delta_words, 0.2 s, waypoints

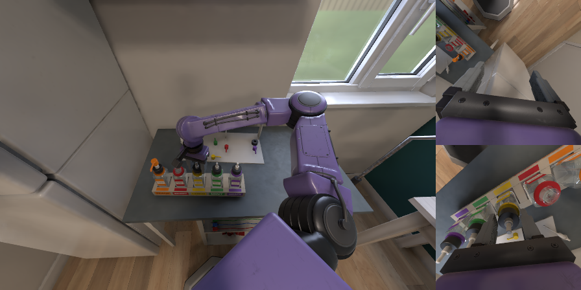R -84 497 349, 0 100 0, -94 0 33, 47. L -399 120 26, 0 100 0, -79 0 -61, 94. Base. Head -38 46. Camera 654, 0 72 69, 100 0 0

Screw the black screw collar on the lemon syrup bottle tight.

R right 0 ccw 35 L right 0
